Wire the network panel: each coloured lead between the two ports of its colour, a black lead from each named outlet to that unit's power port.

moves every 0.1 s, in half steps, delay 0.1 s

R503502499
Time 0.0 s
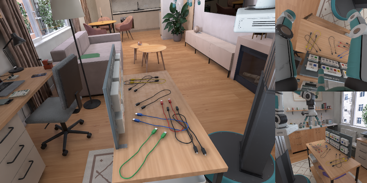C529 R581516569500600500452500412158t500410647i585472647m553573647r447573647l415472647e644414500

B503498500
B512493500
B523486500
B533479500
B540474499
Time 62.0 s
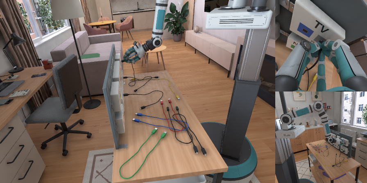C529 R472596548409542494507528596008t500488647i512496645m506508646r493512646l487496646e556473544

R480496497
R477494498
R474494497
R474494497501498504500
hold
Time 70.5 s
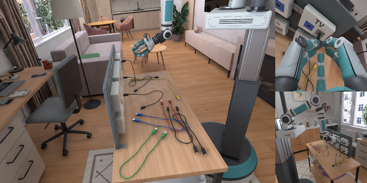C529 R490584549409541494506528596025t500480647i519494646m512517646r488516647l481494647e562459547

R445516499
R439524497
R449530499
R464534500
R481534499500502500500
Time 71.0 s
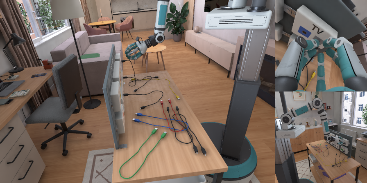C529 R475589548409541494506528596025t500480647i519494646m512517646r488516647l481494647e558467545

R494528500
R501514498
R501504496
R501500496
R501500496
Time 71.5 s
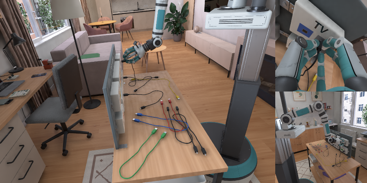C529 R472595548409541494507528596025t500480647i519494646m512517646r488516647l481493647e556472544

hold
hold
hold
R506502502t500504500i497501500m498498500r502497500l503501500
R507502505t500506500i496501500m498496500r503496500l505502500
Rm498496500r503496500
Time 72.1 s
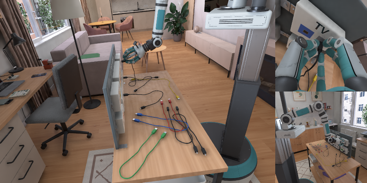C529 R472595547409541494507528596024t500480647i519494646m512517646r488516647l481494647e556472544

R503502503t500504500i496501500m497496500r503496500l504502500
R501502503t500502499i498501499m498498499r502497498l503501498
R499502502t500503498i497501498m498497498r503496497l504502497
R498502499t500500499i499500500m499499500r502498499l502501500
R496502499t500499500
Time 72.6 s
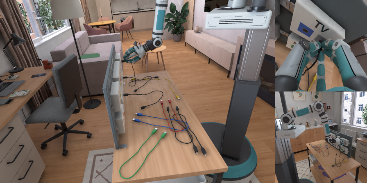C529 R472596548409541494507528596013t500487646i514496646m509512646r491512647l486495646e556473544

R494502500t500499501l501502501
R494502500r501497500
R492502499
R489502500
R489500500
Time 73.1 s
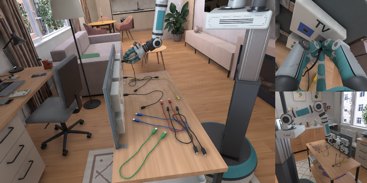C529 R472596547409541495507528596012t500486647i513495646m508511646r492512647l487495647e555474544

hold
Rr500497499l502502499
Rl502503499
R494498500r500496499
R490496498
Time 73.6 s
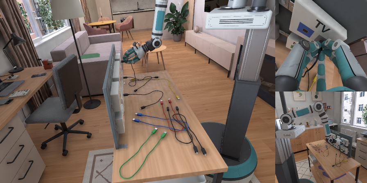C529 R471597547409542495507528596012t500486647i513495646m508511646r492512647l487495647e555474544

R488494498
R486492497l502503498
R484492496
Rr502495498l503503498
Rl504503498
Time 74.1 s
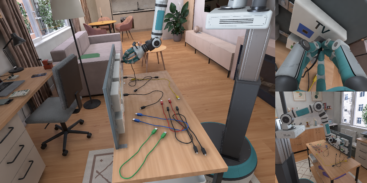C529 R471596547409542495508528596013t500486647i513495646m508511646r490512647l485495647e555474543

Rl505503498
hold
Rr504494498l506503497
R492496499
R497496501r505494497l506504497
R504498501l507504497
R508498501t500498500i501500500m501501500r503495497l505503497
R508494501t500495500i505499500m503504500r501498497l501502497
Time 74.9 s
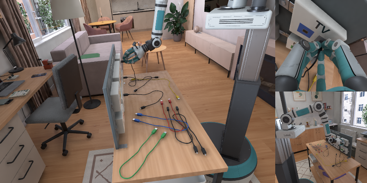C529 R471596547409542495507528596012t500486647i513495646m508511646r491512648l486495647e555473544

R508492503t500493500i506498500m504505500r499500497l497501497
R509490503t500495500r498501497l497501497
R510490502r498502497l497501497
R513486500r497502499
R516480502r498503502l498499501
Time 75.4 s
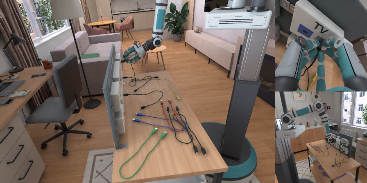C529 R472594547409541494507528596021t500480647i519494646m512516646r490513644l483495644e556472544

R528474504l498498503
R543472505r499502502
R554472505r500501501
R558476504
R554482505
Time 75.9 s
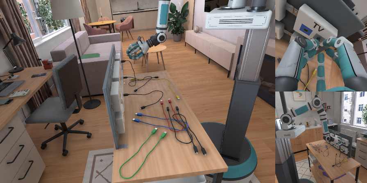C529 R481587548409541494507528596025t500480647i519494646m512516646r488516646l480494646e560463545

R543488505
R525494503
hold
hold
hold
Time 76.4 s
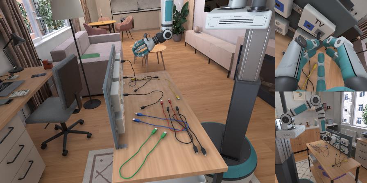C529 R490584549409541494507528596025t500480647i519494646m512516646r488517647l480494646e562459547

hold
R521486501501496498500
R540472500502492494500
R555478496505484487500
R556496493507476481500
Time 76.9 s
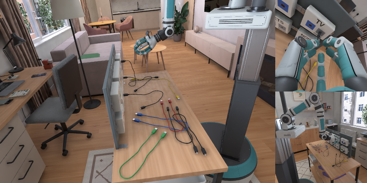C529 R495581548411544491504527596025t500480647i519494646m512516646r488517647l480494646e565455548

R550516491508474477500
R545536487508474477500
R538552484508472477500
R529564485508472477500
R518578485508474477500
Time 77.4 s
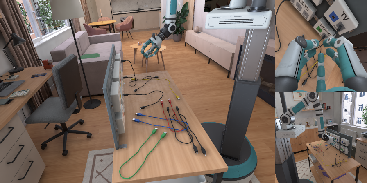C529 R507589544426562475484520597025t500480647i519494646m512516646r488517647l480494646e570451552

R508590484508476477500
R497596484508478479500
R486598486506480483500
R476598489505484487500
R470594494504488489500
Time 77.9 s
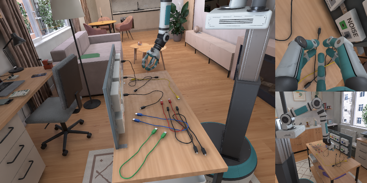C529 R507615540446576465467519593025t500480647i519494646m512516646r488517647l480494646e561466554

R468586495503492492500
R466578494501496496500
R472564496501498498500
R477548498
R487526500
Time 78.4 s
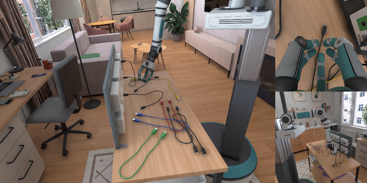C529 R498636538452580464463519591025t500480647i519494646m512516646r488517647l480494646e554488552

hold
hold
R504500501
R500502500
R488506491
R475512482
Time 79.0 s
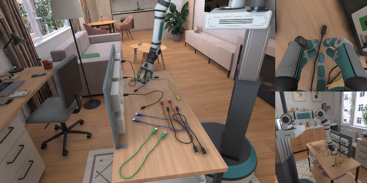C529 R496638538452580464463519591025t500480647i519494646m512516646r488517647l480494646e554492551

R468518476502498501500
R467522475
R473526482
R481526487
R490522492
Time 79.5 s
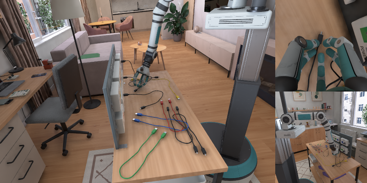C529 R488644532452580464462518591025t500480647i519494646m512516646r488517647l480494646e551499546

R493516495
R500510494
R505502491
R510502491
R507502492
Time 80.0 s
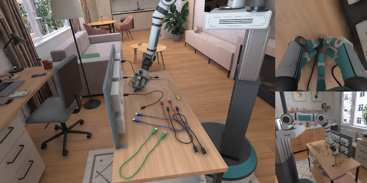C529 R486647530452580464462518591025t500480647i519494646m512516646r488517646l481494646e551502544

R504504495
R503508499
hold
Rr498500501
Rt500502500i499500500m499499500r498499501l499500501
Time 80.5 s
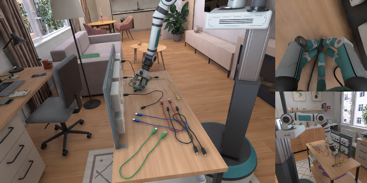C529 R487648529452580464462518591024t500480647i519494646m512516646r490516646l483494645e551503543

Rt500505500i496501500m497496500r501497501l502502501
Rr501497501
Rt500504500i496502500m497496500r501497501l502502501
Rt500502499i497501499m498497499r500497499l501501500
Rt500504499i495502498m497496498r502496498l503502499
Rt500504498l503502498
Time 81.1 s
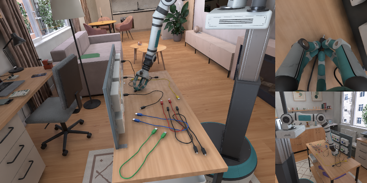C529 R487648529452580464462518591014t500485647i515495646m509512647r492513646l486495646e551503543

hold
R502498501t500502499r501496498
R502496501l502502499
R502494501
R502490501
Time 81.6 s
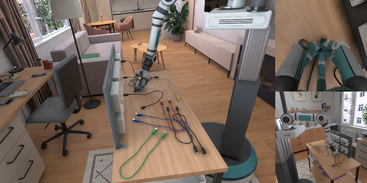C529 R487648529452580464462518591010t500487646i512496645m507510645r493512646l487495645e551503543

R502486501
R504480501
R504476499
R502472501
R502470501
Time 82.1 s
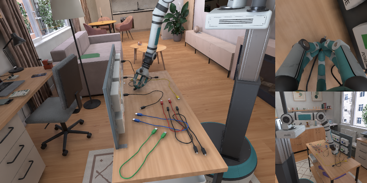C529 R487643529452580464462518591010t500487646i512496645m507510645r493512646l487495645e551498543

R502482501
R502494501
hold
hold
R512484502500502500500
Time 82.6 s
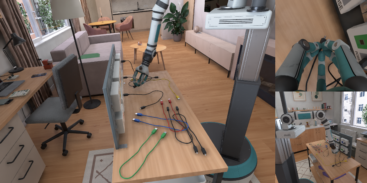C529 R487639529452580464462518591010t500487646i512496645m507510645r493512646l487495645e551494543

R523464506500506500500
R532446512500510500500
R538438518500514500500
R540434530500518500500
R540434542500520500500
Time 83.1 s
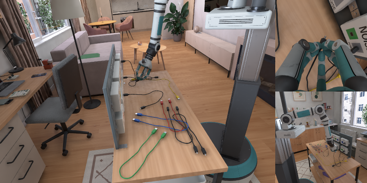C529 R493628532449580468469518593010t500487646i512496645m507510645r493512646l487495645e553481544

R537440556500522500500
R532448565500524500500
R522460574500528500500
R513472581500530500500
R505486585500532500500
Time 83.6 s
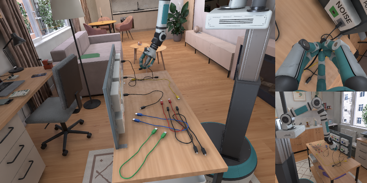C529 R502612550443580482494518598010t500487646i512496645m507510645r493512646l487495645e561465551

R496498588500532500500
R486512586500530500500
R481524582500530500500
R474534578500530500500
R468540571502530501500
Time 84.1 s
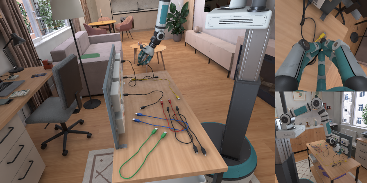C529 R498614574440580498522519596010t500487646i512496645m507510645r493512646l487495645e564467560

R465546566502530501500
R463552561500528500500
R459558555500526500500
R459562549502524501500m499498499l502502499
R457566542502524501500
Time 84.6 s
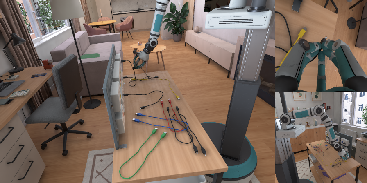C529 R487628591442580514546519587010t500487646i512496645m507510645r493512646l487495645e560483563

R459566536501522503500
R464564528501514503500
R472558518500506500500
R481544510
R492530505502500501500
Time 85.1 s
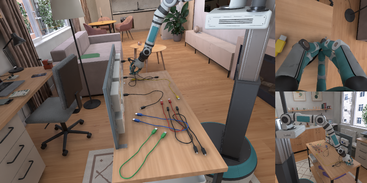C529 R478645599444580521557519580010t500488646i512496645m507510645r493512646l488495645e558506563

R499518502
hold
R500500500
hold
hold
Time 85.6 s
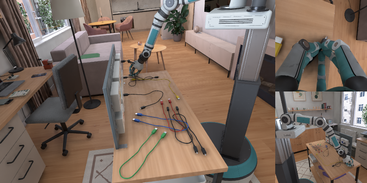C529 R477648600444580522557518580009t500488646i512496645m507509645r493512646l487495645e559511562

hold
R502500501m499500500r501497499l501502499
R499498502t500497500i503499500m502503500r498500500l498501500
R497496501t500493501i506498501m504506501r496503501l494499501
R499492502t500493501i507498502m505506501r495504501l494499501
R509482499t500495501r496504501l494499501
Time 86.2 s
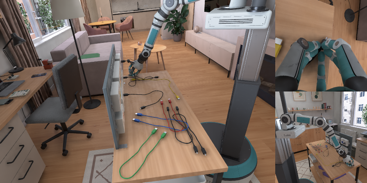C529 R476647600444580522557518580017t500483646i515495645m509513645r491513646l484494646e559511562

R519472494i503499501m502503501l497500500
R531464490r499501500l499500500
R542460485
R552464481
R556472480
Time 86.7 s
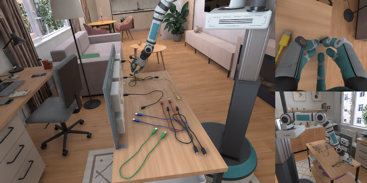C529 R483638597444580522557518580025t500480647i519494647m512516647r488516647l481494646e558499563

R538486488
R514496497
hold
R502502501
hold
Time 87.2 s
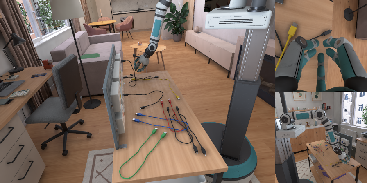C529 R490635595444580522557518580025t500480647i519494647m512517647r488516647l481494646e559492563

hold
R514486490500498500500
R526474475500494500500
R527478450500492500500
R523492430500488500500
R515508423500486500500
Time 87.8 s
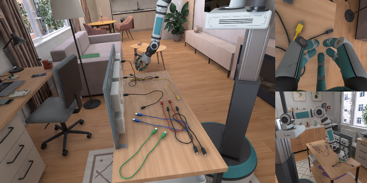C529 R494631589443580520554518582025t500480647i519494647m512517647r488516647l481494646e559486561

R511522429497488501500
R508534450497492501500
R506538472500494500500
R503524491
R503508497
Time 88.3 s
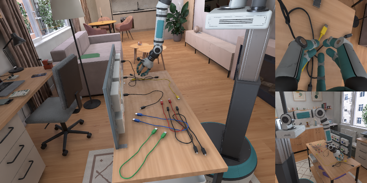C529 R496637573442580514546518587025t500480647i519494647m512517647r488516647l481494646e555490555

R502500501
hold
R499502502
R485508505
R469514510500498500500
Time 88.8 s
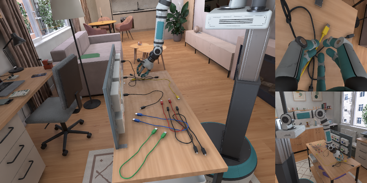C529 R495639573442580514546518587025t500480647i519494647m512517647r488516647l481494646e555491555

R460522511500496500500
R460528511500496500500
R467528509
R476526508499498502500
R485522505
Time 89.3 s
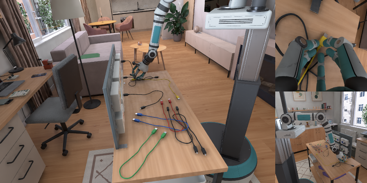C529 R485645575441580513544518588025t500480647i519494647m512517647r488516647l481494646e554499555

R492518504
R497510501
hold
R500506500t500504500i496501500m498497500r501498501l501501501
Rt500505500i495502500m497496500r501497501l503502501
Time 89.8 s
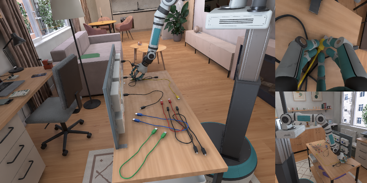C529 R483648576441580512543519588023t500480647i519494647m512517647r490515646l483494646e555504555

Rt500505500i495502500m497496500r501497501
Rt500502499i497501499m498498499r500498499l501501500
Rt500504498i495502497m497496497r502496498l503502498
Ri495501497m497496497l503502498
Rr502496498
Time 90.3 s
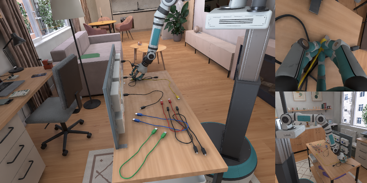C529 R483648576441580512543519588014t500485646i514496646m509512646r492513646l486494646e555504555

R502500501m498497499
R502498501
R502496501
R502492501
R502488501
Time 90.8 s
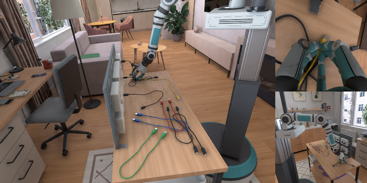C529 R483647576441580512543519588013t500486646i511496644m509512646r493512646l487495645e555504555

R502484501
R504478501
R502472501
R502470501
R502476501
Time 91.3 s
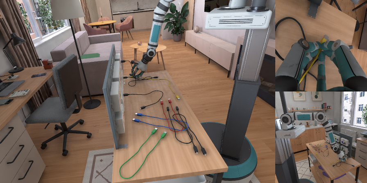C529 R483641576441580512543519588013t500486646i511496644m509512646r493512646l487495645e555498555

hold
R502498501
hold
hold
R513484498500494500500
R527466495500488500500
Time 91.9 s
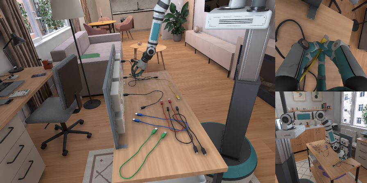C529 R483639576441580512543519588013t500486646i511496644m509512646r493512646l487495645e555495555

R542454490500482500500
R551450482498474499500
R558448474498468499500
R562452465500466500500
R561462456500464500500
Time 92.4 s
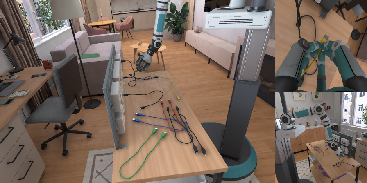C529 R496625570440580498522518596013t500486646i511496644m509512646r493512646l487495645e559480559

R558472453498462499500
R556480452498462499500
R554486451500462500500
R550494450500462500500
R548500449498462499500
